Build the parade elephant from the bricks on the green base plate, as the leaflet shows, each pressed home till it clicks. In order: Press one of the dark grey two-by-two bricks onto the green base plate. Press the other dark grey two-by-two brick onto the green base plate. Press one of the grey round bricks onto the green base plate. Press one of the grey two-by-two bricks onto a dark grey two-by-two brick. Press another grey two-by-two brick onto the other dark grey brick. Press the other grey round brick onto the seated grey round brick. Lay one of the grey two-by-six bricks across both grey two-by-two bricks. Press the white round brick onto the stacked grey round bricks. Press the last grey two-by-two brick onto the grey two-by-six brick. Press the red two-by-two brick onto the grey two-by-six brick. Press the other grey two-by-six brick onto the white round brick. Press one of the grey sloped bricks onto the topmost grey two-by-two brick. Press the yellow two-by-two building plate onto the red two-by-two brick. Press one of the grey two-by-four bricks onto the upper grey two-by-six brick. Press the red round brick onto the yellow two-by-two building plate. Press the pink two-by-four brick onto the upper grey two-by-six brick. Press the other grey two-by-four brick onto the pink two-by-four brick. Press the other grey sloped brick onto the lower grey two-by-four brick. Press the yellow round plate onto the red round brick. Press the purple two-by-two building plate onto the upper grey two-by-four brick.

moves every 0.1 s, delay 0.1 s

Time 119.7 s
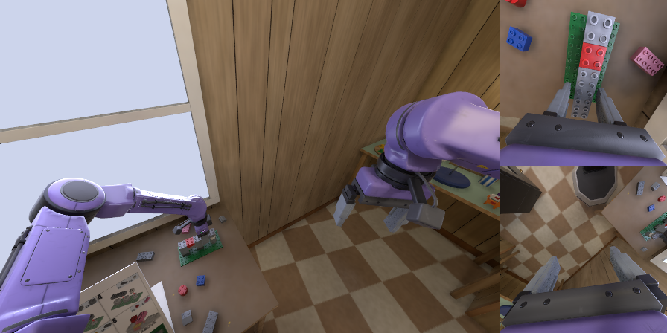C538 R560580303500600500401500512094e619538244 L447681351500600500454500589047e406569305

L489460484500492500500
L479463467500483500500e469470472
L476479449500470500500e466474468
L478496436499459500495e471479470
L486509428499450500500e481482477
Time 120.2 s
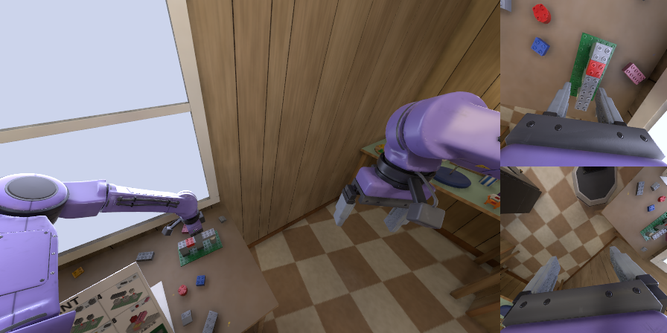C538 R560580303500600500401500512094e619538244 L441668340500600501436499577047e395558295

L495514424499445500500e490484484
L503515423499442500500e497487491
L507515422499442500500e499493496
L509516423500445500500e495506498
L510518425500449500500e489520499
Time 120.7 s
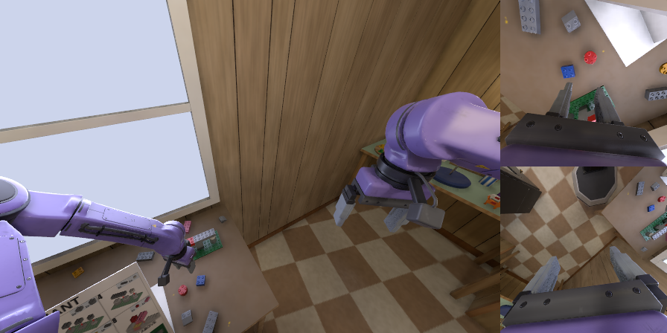C538 R560580303500600500401500512094e619538244 L440674309499600500400499509042e392554290

L509526432500458499500
L509532443500468499500
L506536461500480499500
L504533478500489499500
L502523491
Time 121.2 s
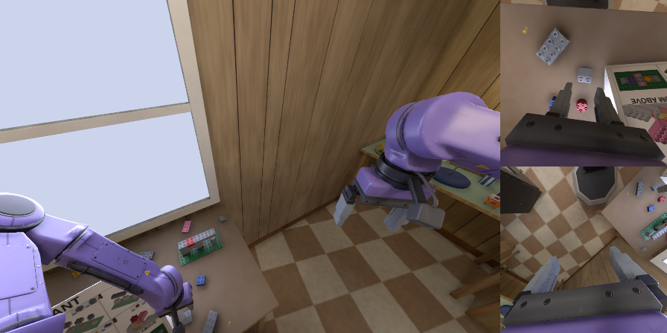C538 R560579303500600500401500512094e619538244 L444686285499600500408500460042e389570293

hold
L500504499
hold
hold
hold
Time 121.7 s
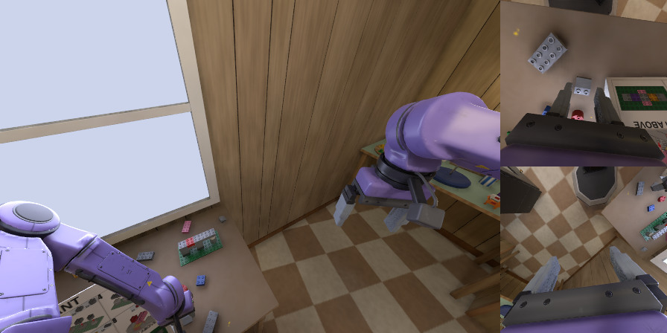C538 R560580303500600500401500512094e619538244 L444690284500600500409500458042e389573293

L500505500
L501510501
L501513500
L501514500500499500500
L500515500
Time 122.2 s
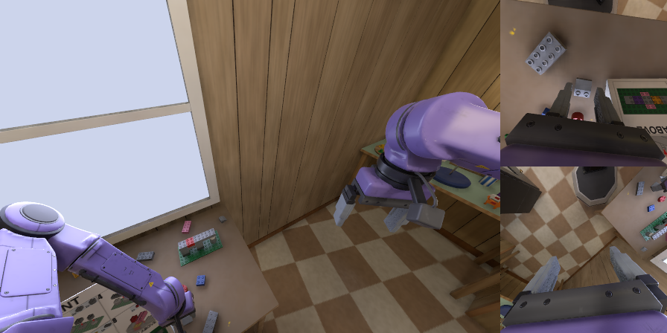C538 R560580303500600500401500512094e619538244 L444693284500600500409500458042e390576295

L500514500
L500510500500500500500
L500505500500500500477
hold
hold
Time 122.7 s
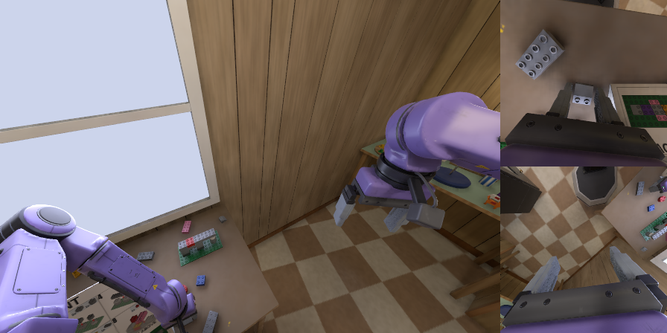C538 R560580303500600500401500512094e619538244 L444698284500600500410500457030e391579296

hold
L500497501
L500485505
L500471513
L501465531
L501466551
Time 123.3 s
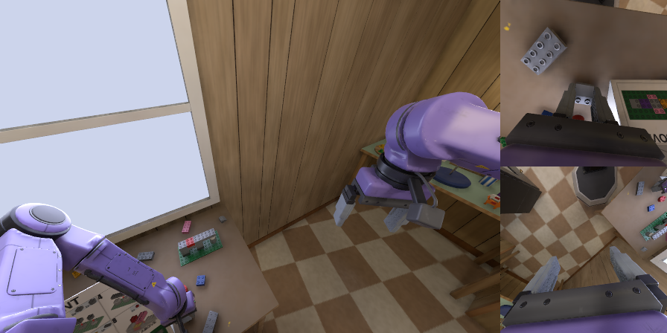C538 R560580303500600500401500512094e619538244 L444692286500600500410500457030e390572294

L499469566
L496472572500503501500e514466503
L491475569500519500500e507476498
L486478561500538500500e499486494
L482481550500553500500e492495491
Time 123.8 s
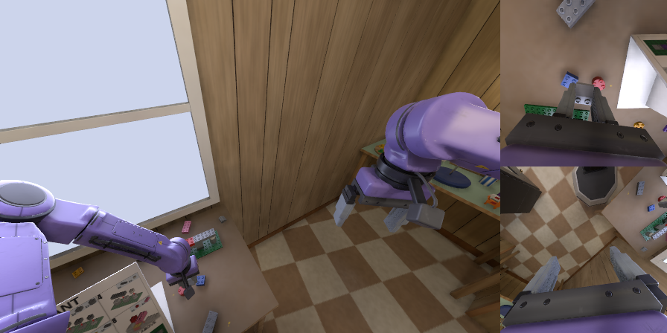C538 R560580303500600500401500512094e619538244 L442680312499600500406499467030e393559294

L481483541500559500500e487502489
L480486536500562500500e485506488
L478487533500562500500e485509488
L476489534500563500500e487510490
L475491534500560500500e488513492
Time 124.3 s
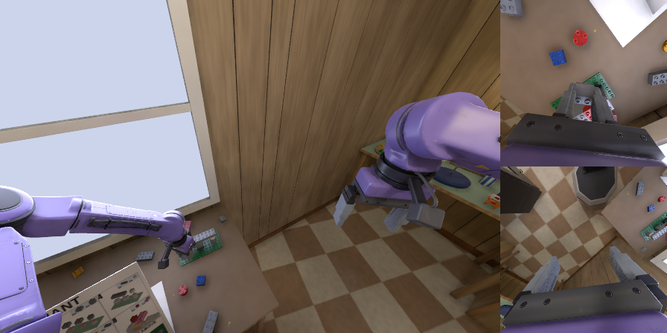C538 R560580303500600500401500512094e619538244 L434674330500600500413500549030e388561289

L477499530500549500500
L481506523500535501500
L488508514500520501500
L495505507
hold
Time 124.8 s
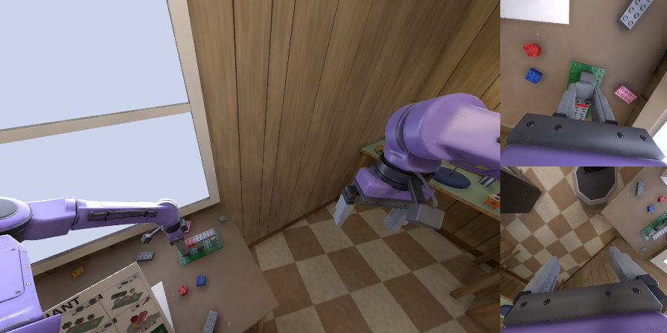C538 R560580303500600500401500512094e619538244 L426674340499600499453500588030e387565289

hold
hold
hold
L500502501
L501504502501500499500
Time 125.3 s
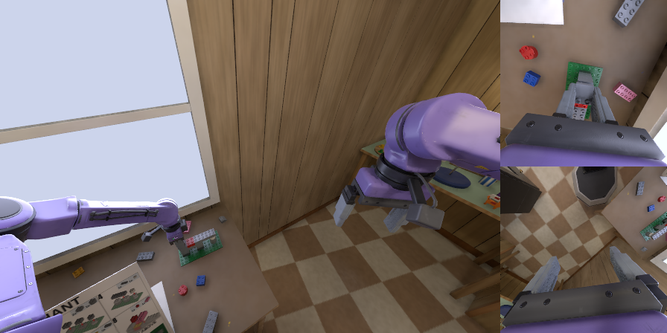C538 R560580303500600500401500512094e619538244 L426675340499600500455500589030e387566290

L501505501
L500505501
L499505500
L500506500
L500506500
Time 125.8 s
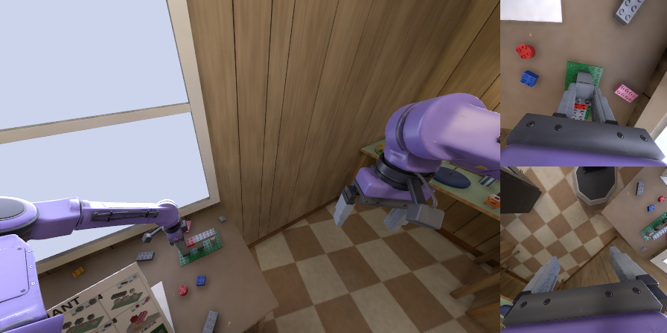C538 R560580303500600500401500512094e619538244 L426677341500600501455500589030e387566291

L500507500
L500508500
L500509500
L500508500
hold
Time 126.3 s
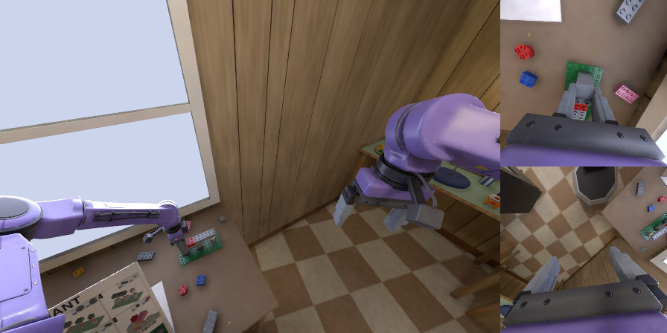C538 R560580303500600500401500512094e619538245 L426678341500600501455499589030e388567292

hold
hold
L500504500
L500501500
hold
L500500500500500500517
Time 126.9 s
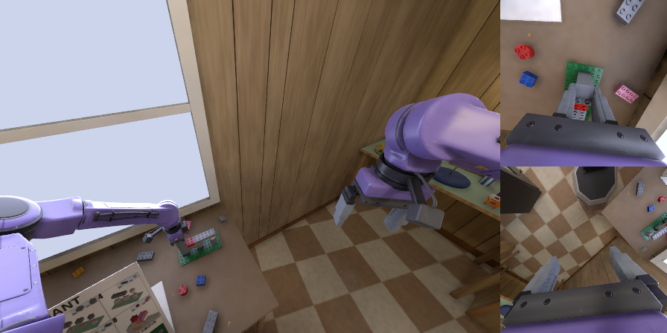C538 R560580303500600500401500512094e619538244 L426677341500600500455500589030e388566291

hold
hold
hold
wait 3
Le507493505
Le513484508
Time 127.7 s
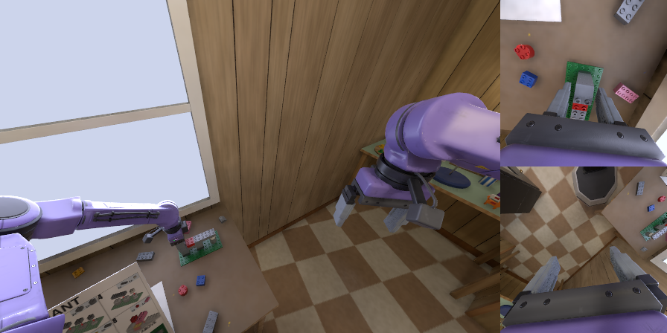C538 R560580303500600500401500512094e619538244 L426677341500600500455500589047e388566291

Le517480510
hold
hold
hold
hold
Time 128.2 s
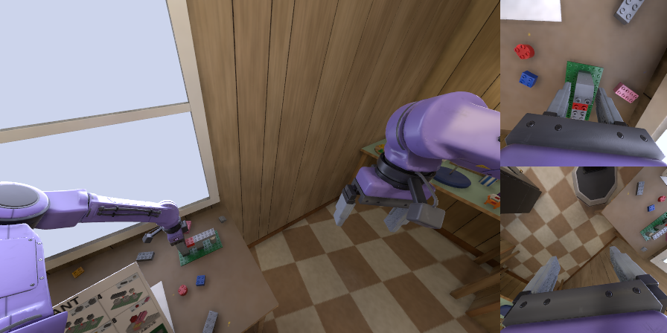C538 R560579303500600500401500512094e619538244 L426677341500600501455499589047e392561294

L498484499
L494469496
L476467486
L456477473e461496451
L440492463e454509440
